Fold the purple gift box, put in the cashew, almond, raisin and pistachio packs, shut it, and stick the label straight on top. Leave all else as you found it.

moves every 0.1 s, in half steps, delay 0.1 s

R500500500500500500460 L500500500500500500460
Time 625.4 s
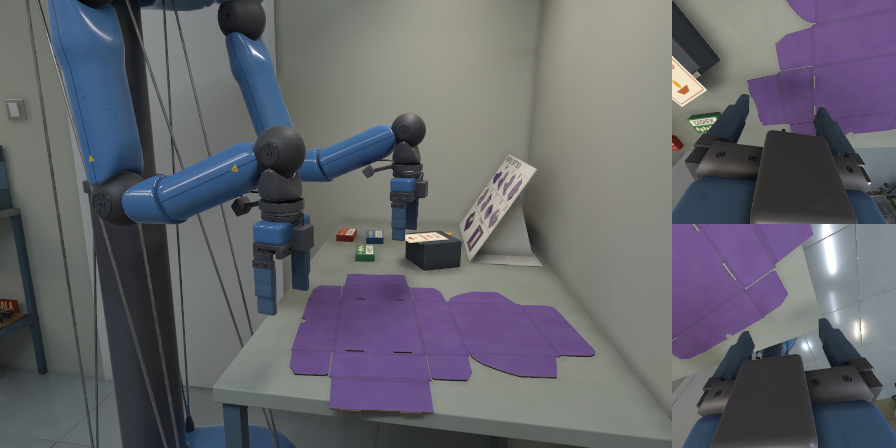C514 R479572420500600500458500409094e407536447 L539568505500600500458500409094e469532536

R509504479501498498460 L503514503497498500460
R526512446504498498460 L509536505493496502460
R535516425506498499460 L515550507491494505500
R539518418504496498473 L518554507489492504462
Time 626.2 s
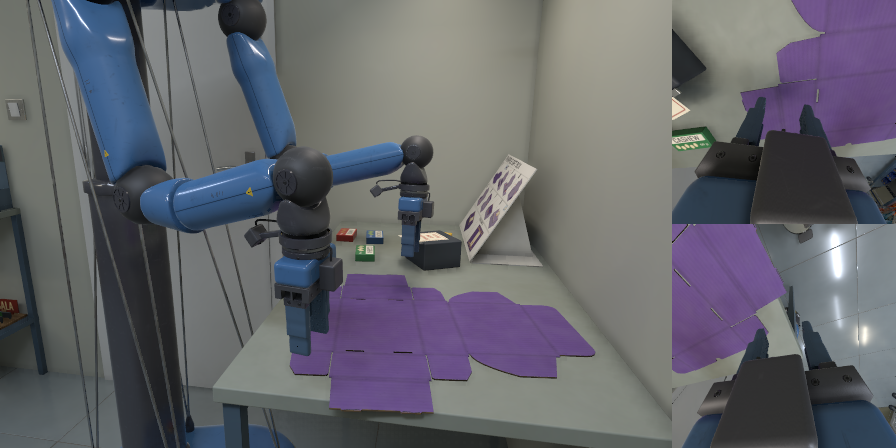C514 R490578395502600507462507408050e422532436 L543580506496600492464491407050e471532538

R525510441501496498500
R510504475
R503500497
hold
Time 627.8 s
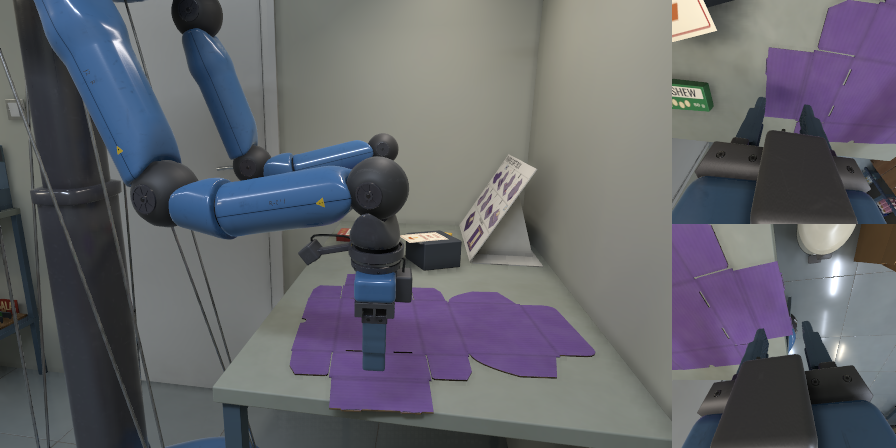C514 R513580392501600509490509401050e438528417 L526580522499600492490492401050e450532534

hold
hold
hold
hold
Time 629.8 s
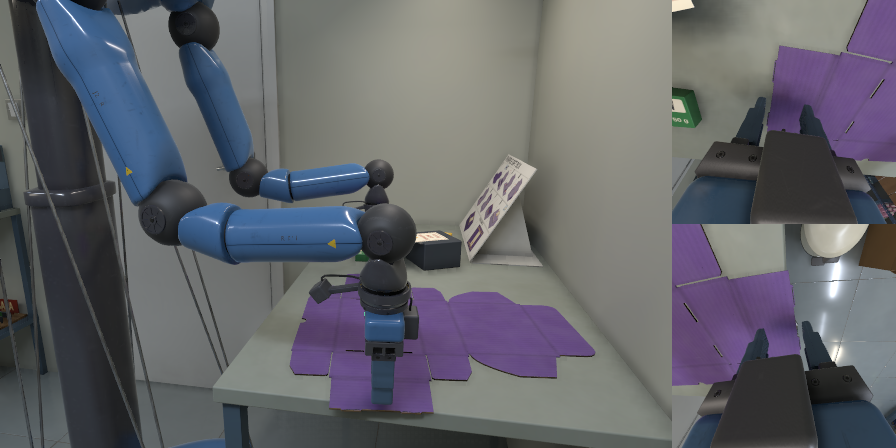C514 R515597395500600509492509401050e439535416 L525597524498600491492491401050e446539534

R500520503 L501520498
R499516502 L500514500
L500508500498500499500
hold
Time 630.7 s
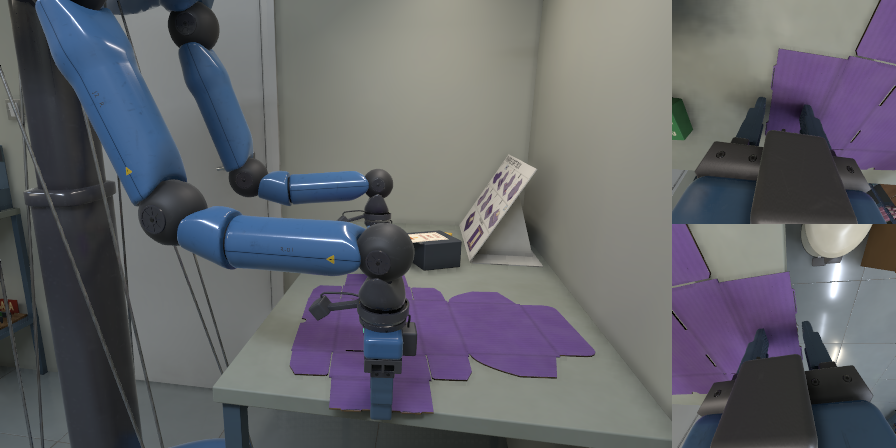C514 R514602396500600508492508401050e439535417 L525601524499600491492491401050e446539534

R503498513 L497504487
R503498515 L497502482
R501486511 L497490485
R499472507 L497474487
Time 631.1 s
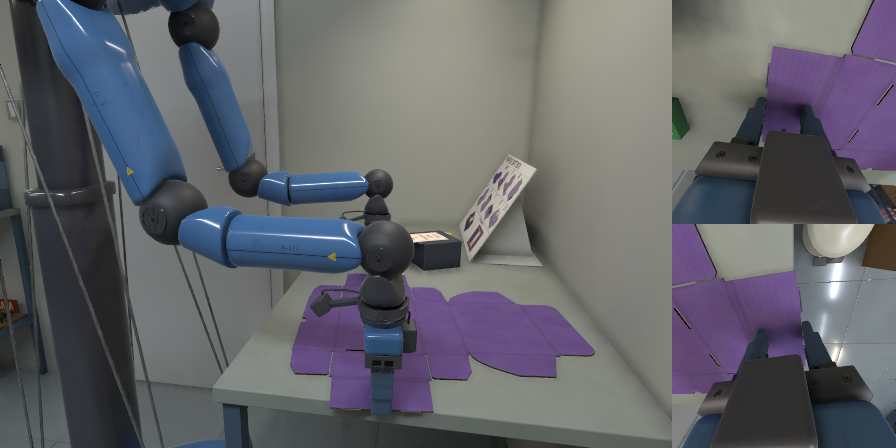C514 R515601398500600508492508401051e439536417 L525601522499600492492492401052e446539533

R500458516503500500500 L498456480
R501450527 L497448472
R501448540 L496448463
R504454549 L495454452
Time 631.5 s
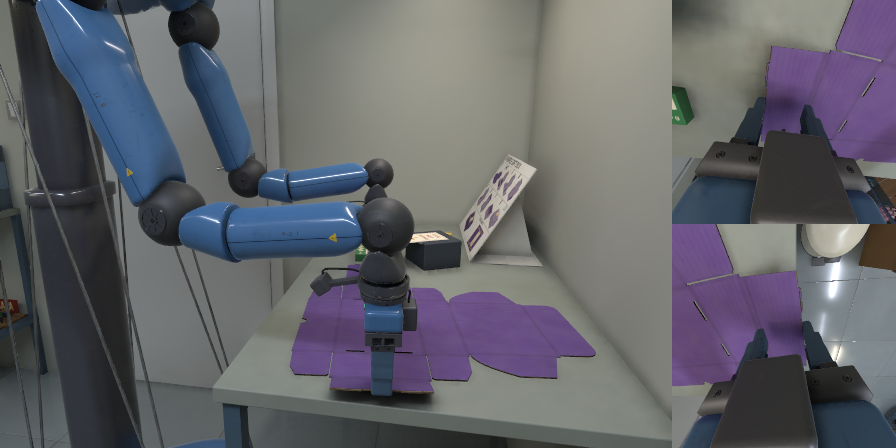C514 R515593399501600507492507401051e438536418 L525593520500600493492493401052e446539533

R504466558 L496464442
R506478562 L495474437
R505490563 L495488434
R505500561 L495498437
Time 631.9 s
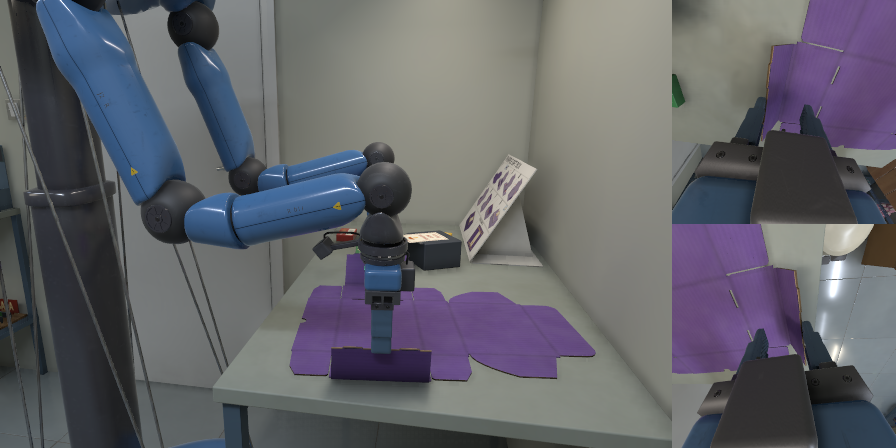C514 R516583410501600507492507401050e438536422 L524584510500600492492492401051e447538530

R504504539 L497504459
hold
L500504497
R500504503
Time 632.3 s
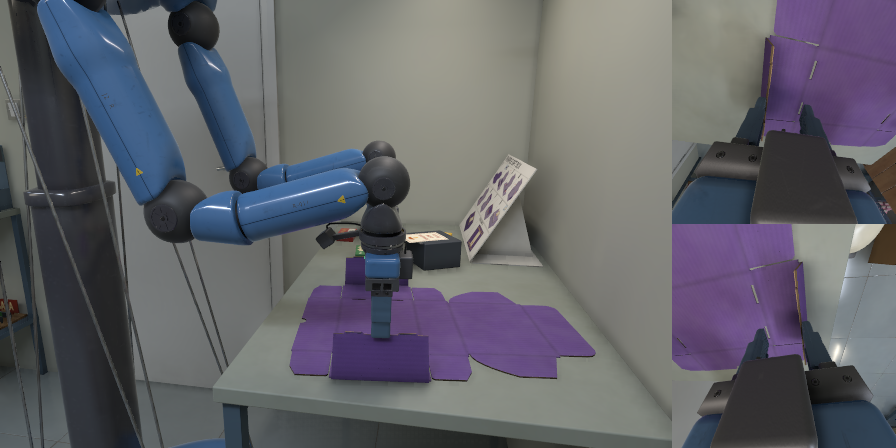C514 R516583418501600508492508401050e438537424 L523583501499600492492492401051e448538527

R496498499 L497498503
R478470479 L481472526
R456446462501500498500 L461446545
R434458470499500494500 L437458539500500497500
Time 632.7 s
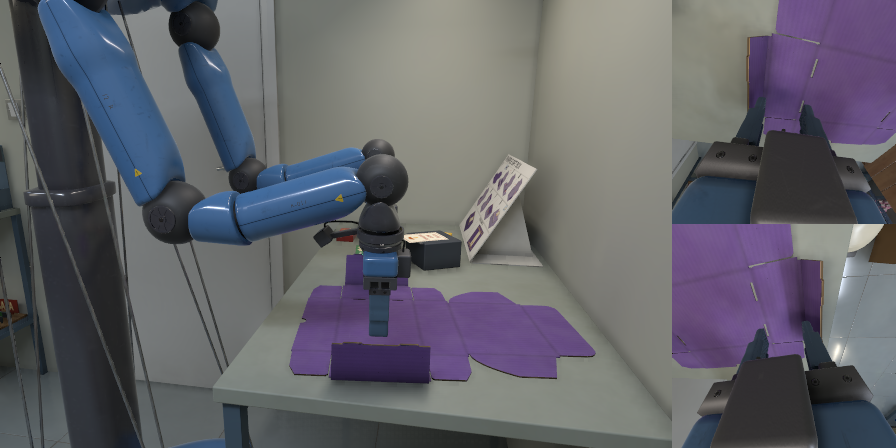C514 R515580417500600508492508401050e436537424 L522581503499600491492491401050e446539528

R415490490499500494500 L420490522499500494500
R413526512500500500500 L412526503500500500500
R423554525501500506500 L419554488
R444576527501500506500 L441578483502500504500
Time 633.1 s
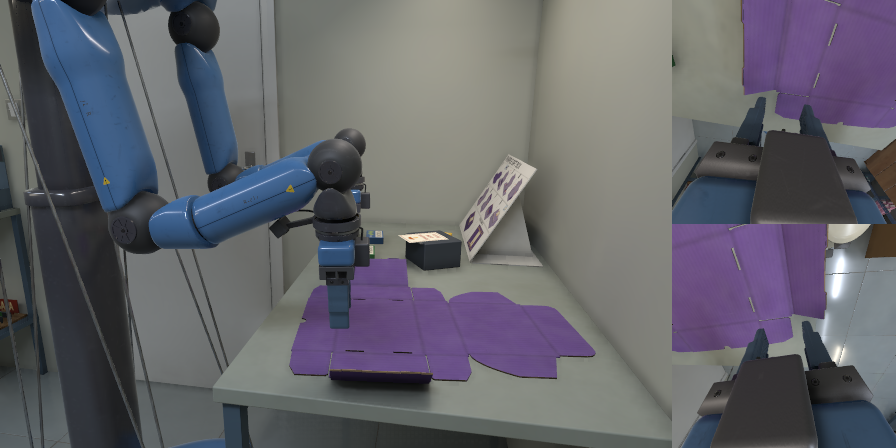C514 R498578414503600508492509401050e421541425 L506578508501600491492491401050e431542532

R465582521 L463584485500500503500
R484554510 L482554490
R495518503 L494516498
hold
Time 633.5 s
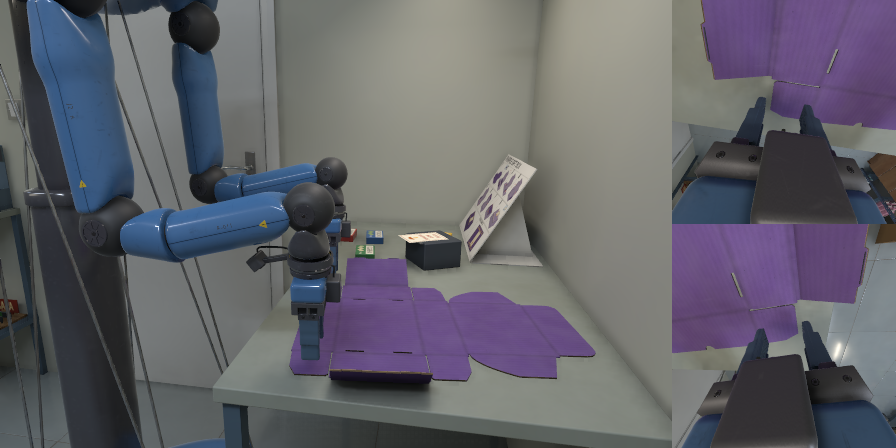C514 R489592418501600509492509401050e411543427 L497593506499600491492491401050e421543535

hold
hold
hold
R500524500 L500524497
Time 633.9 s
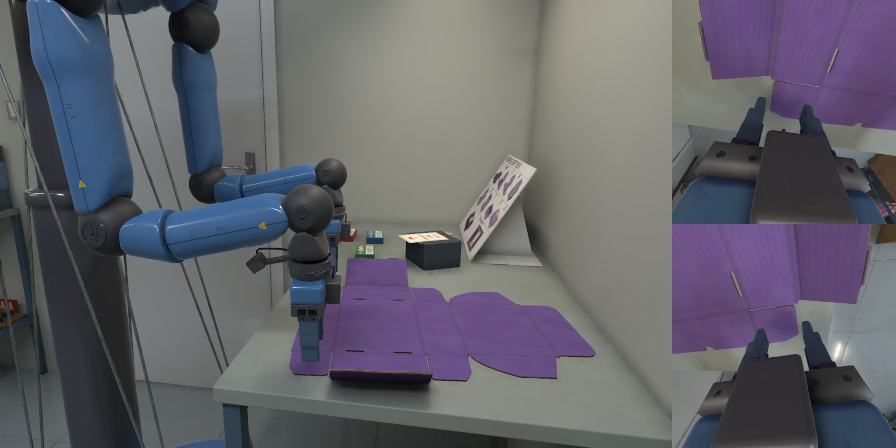C514 R489593419501600509492509401050e411543427 L496593506499600491492491401050e421543535

R500546500 L499546494
R499546502 L501542496
R500530503 L500528497
R500514503 L500514497
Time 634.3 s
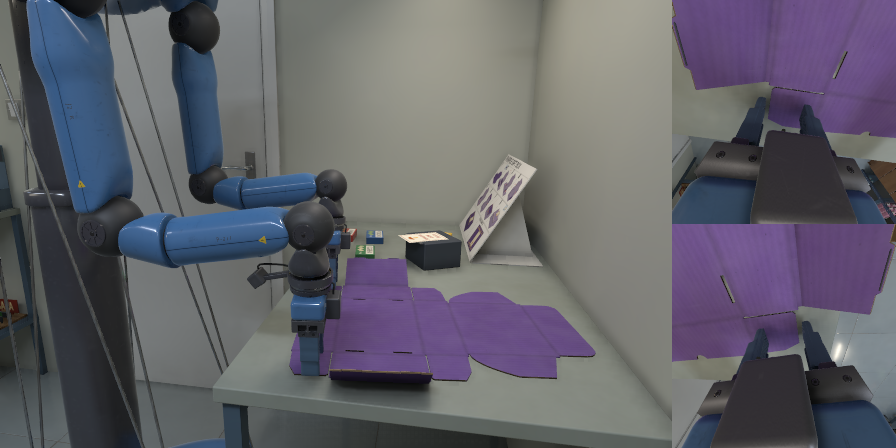C514 R489600419501600509492509401050e410543428 L496600505499600491492491401050e421543535

R500504503 L500504497
R501504511 L499504489
R502502517502500501500 L498502483
R501488514 L498490483
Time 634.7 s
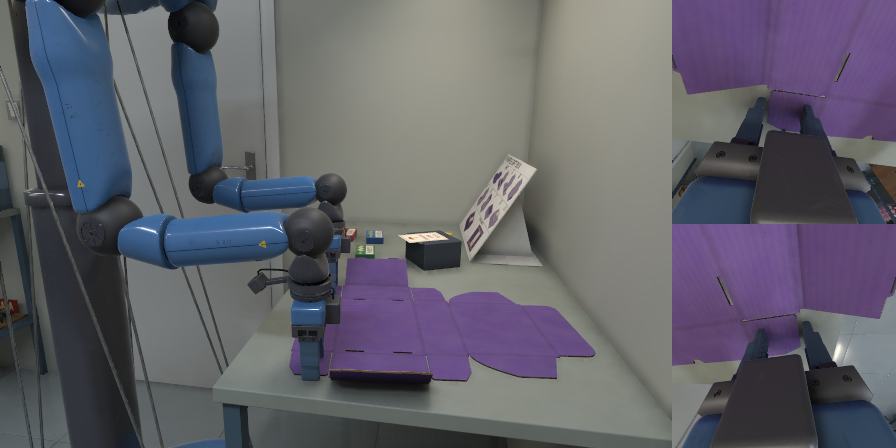C514 R489601420501600508492508401050e410543428 L496601504500600492492492401051e421543535

R501472511 L500472487
R500456518 L500454482
R501448527 L499446473
R503448541 L496448461
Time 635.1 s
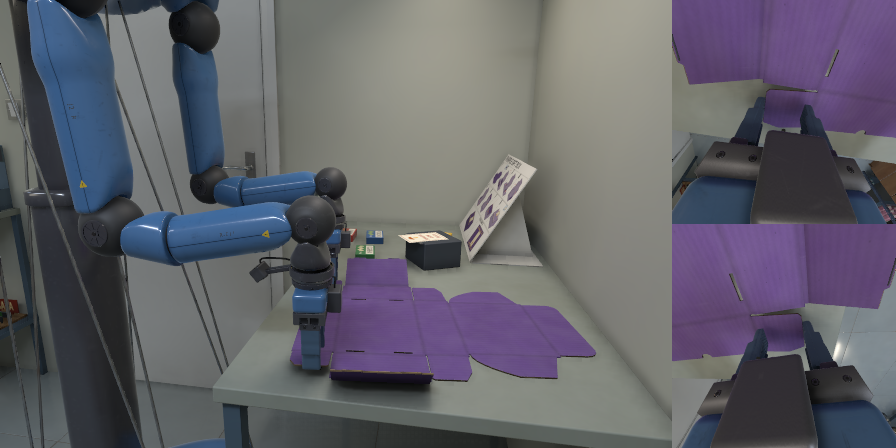C514 R490596421500600507491507401052e410543428 L496596502500600493492493401052e422543534

R504454549 L496454451
R504466558510500500500 L496464442490502502500
R506476562517500498500 L495474437483502502500
R507488565524498499500 L495486434477500502500
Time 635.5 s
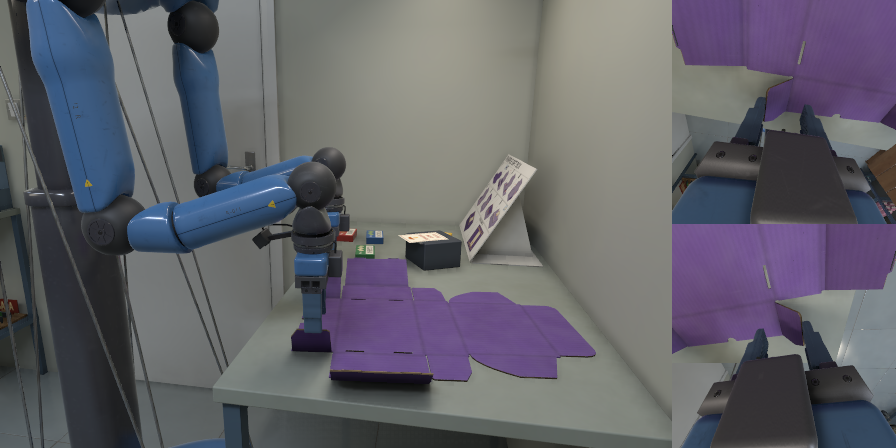C514 R490585430501600508491508401051e412543428 L495585494499600491492491401051e426543532

R505500566530498498500 L495498434472500503500
R505516563533500498500 L495516437469500503500
R506532556531500500500 L497532443469500503500
R503548544527500499500 L497548456473500504500
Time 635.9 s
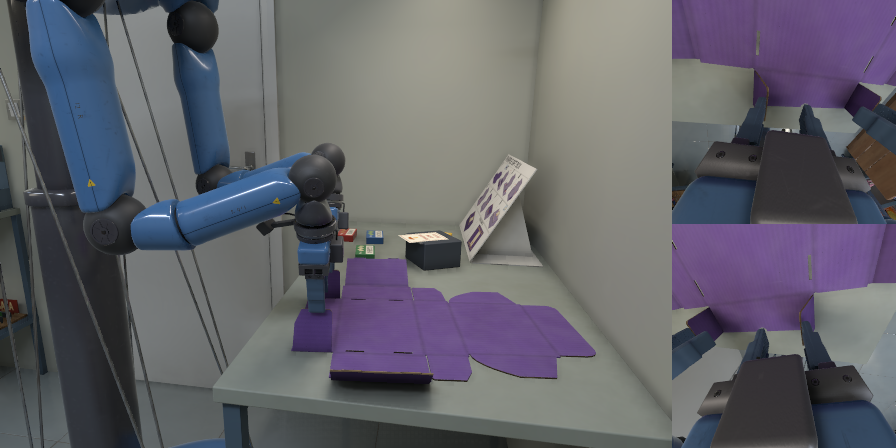C514 R491582444502596526492526404049e412543429 L494582480498596474492474404049e427543531

R505546535521500496500 L499546466477500502500
R502544523513500497500 L498544477
R500540516 L497540485496500499500
R498524509 L496524492
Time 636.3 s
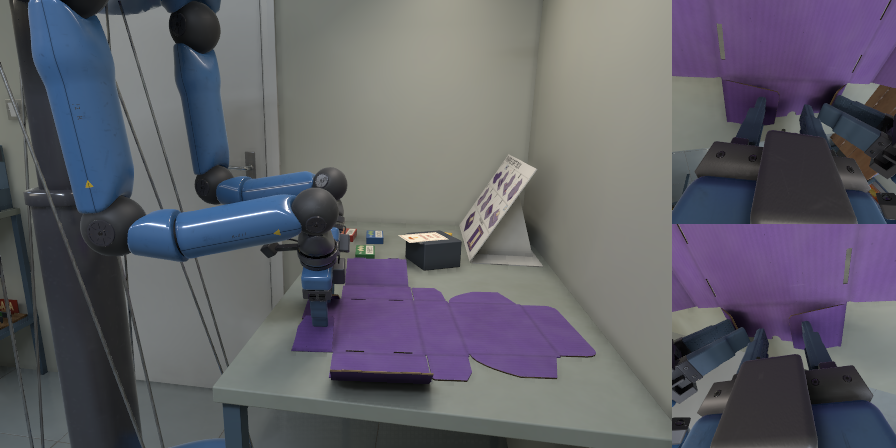C514 R492593451503592540492540409050e411543429 L494593472496592460493460409050e425543532

hold
R500502500 L500502500
hold
hold
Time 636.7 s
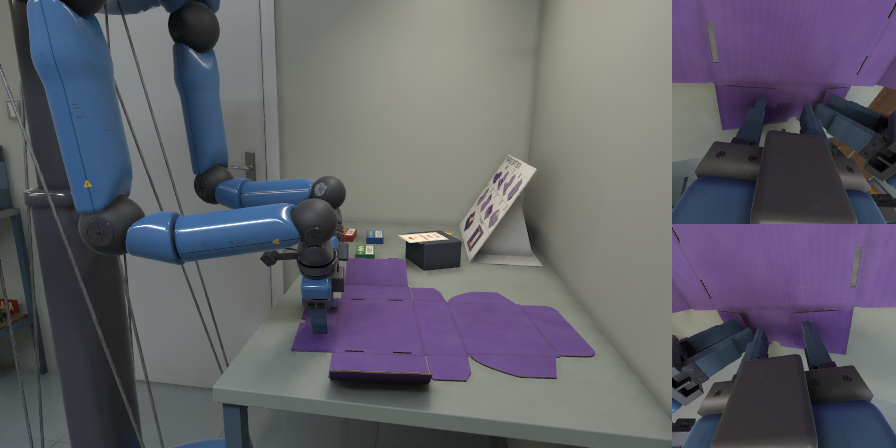C514 R492596453503591541492541409050e410543429 L494596471496591459493459409050e425543532

R500462482494500501500 L503462518506500499500
R500426462486500501500 L505426538514500499500
R509420451483500502500 L518420548517500498500
R523432444485500503500 L534432551516500500500
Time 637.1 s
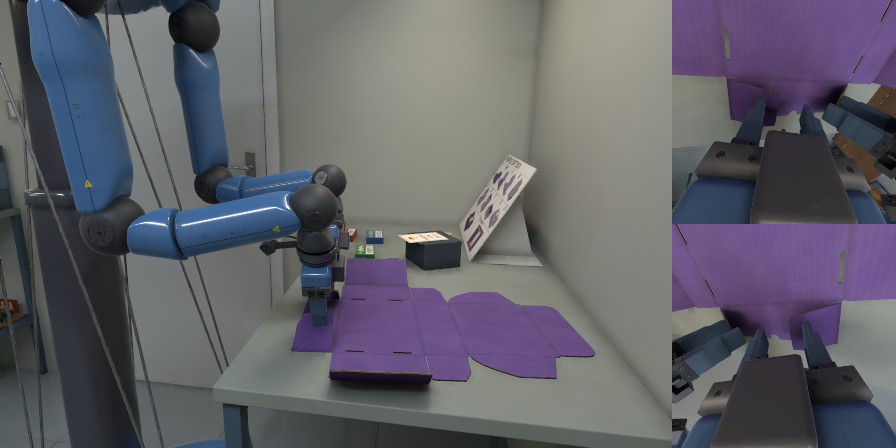C514 R492588448503593536492536407050e411543428 L494588475497593464492464407051e425543532

R548454438486500501500 L555454553514500499500
R567476436486500501500 L575476553514500499500
R576488435487500503500 L585488551513500500500
R577494437489500501500 L586494550513500500500
